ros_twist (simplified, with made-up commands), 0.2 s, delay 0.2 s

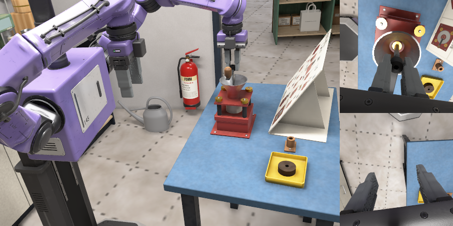R 340 -152 368, 0 0 -100, 0 100 0, 66. L 558 258 243, 0 0 -100, 99 -14 0, 21. Base. Camera 634 -855 710, -24 83 -50, 97 22 -11

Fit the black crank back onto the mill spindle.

right_twist: {linear: {x: 0.000, y: 0.000, z: 0.000}, angular: {x: 0.00, y: 0.00, z: 0.00}}
right_gripper: {position: 0.066}
left_twist: {linear: {x: 0.006, y: -0.012, z: -0.001}, angular: {x: 0.00, y: 0.00, z: 0.00}}
left_gripper: {position: 0.000}
cmd_vel: {linear: {x: 0.000, y: 0.000}, angular: {z: 0.00}}
